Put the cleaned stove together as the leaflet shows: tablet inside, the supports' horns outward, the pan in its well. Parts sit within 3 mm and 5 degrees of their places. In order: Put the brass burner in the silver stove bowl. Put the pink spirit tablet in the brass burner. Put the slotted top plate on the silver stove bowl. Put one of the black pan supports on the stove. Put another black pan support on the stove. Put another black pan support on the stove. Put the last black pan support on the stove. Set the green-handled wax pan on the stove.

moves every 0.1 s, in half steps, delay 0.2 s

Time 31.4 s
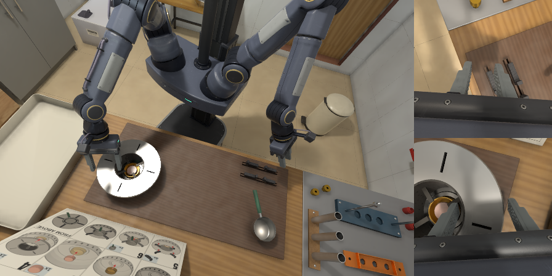C560 R436673310504589455400500490075e463576394 L598666322542584466437500422034e582554388

R467414551502500500500 L486514500508472511500e551532477
R454412565 L482516500508468513500e549536473
R451422571502500500500 L482516500508468513500
R444426580502500500500 L480516499508468515500
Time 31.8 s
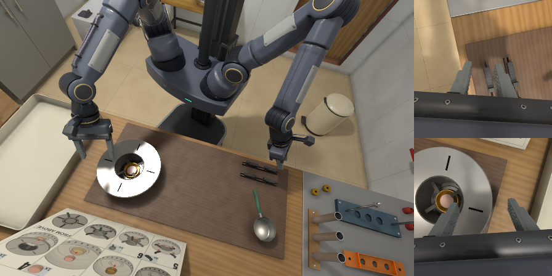C560 R430656318504589455400500490075e462566404 L596669321541589478453499412034e591559384

R444434582 L482516498506470513500
R441438585502500500500 L486520500503476510500
R443444584504500499500 L492520501501486506500
R439444587 L496514501
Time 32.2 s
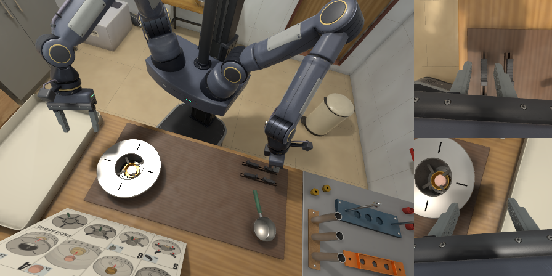C560 R419642334504590456400500490075e457556418 L592673321536593490472500404034e597566379

R442446582 L498502502500498500500
R449454571502500500500 L500498502
R465468553
R482482529
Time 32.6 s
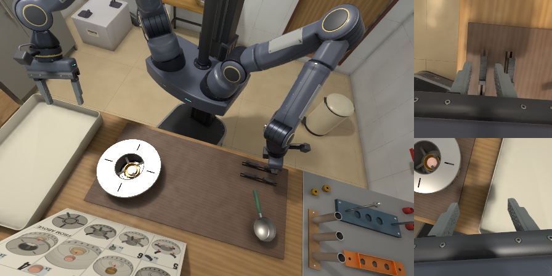C560 R407631350505590457400500490075e452550431 L592675321535593491475500403034e598568377

R494492513
hold
L498498502
L498500502
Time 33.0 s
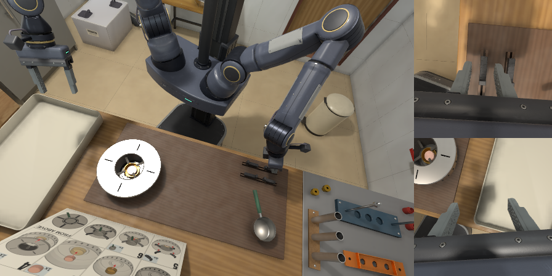C560 R405629353504591458400500490075e451550433 L592675320535593491475500403034e598568377

L498512500
L500524500
L500532500
L498530500
L498518502
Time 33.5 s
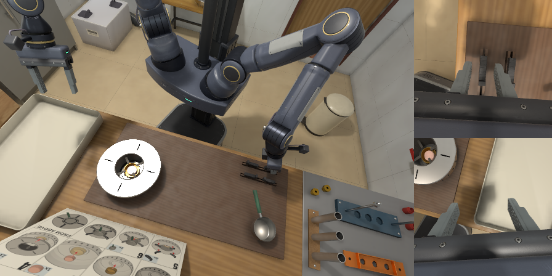C560 R405629353504591458400500490075e451550433 L592679320535593491475500403034e600571374

hold
L498498502
L498498502500500500466
Le506504501
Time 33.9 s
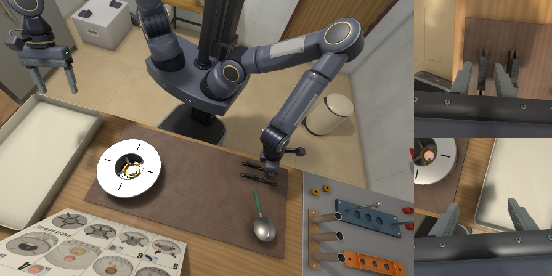C560 R405629353504591458400500490075e451550433 L592682320535593491475500403034e601573373

L500498502
hold
hold
hold
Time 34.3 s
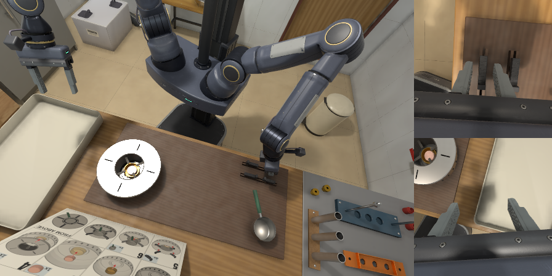C560 R405629353504591458400500490075e451550433 L592682320535593491475500403017e602573373

hold
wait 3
L494476503
L484456504500504500500
L454452506498514500500
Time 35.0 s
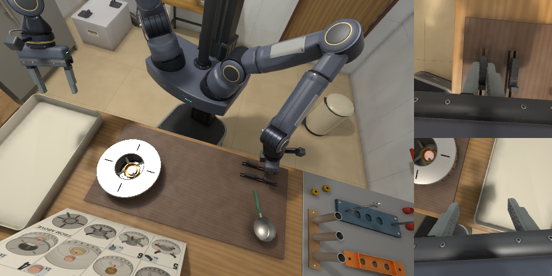C560 R405629353504591458400500490075e451550433 L591682320535593491475500403011e601572373

L424462508500526500500e477474507
L400468509500536500500e477484495
L390472511500540502500e478490487
L386472511500540502500e477494481
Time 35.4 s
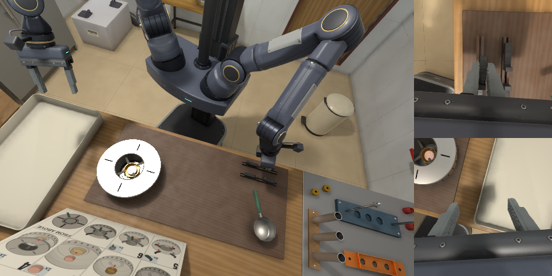C560 R405629353504591458400500490075e451550433 L581673321534593486463500407011e596566375

L386472511500538500500e480500474
L385470512500538500500e481508466
L385472512500538500500e480512458
L386472511500540502500e479516450
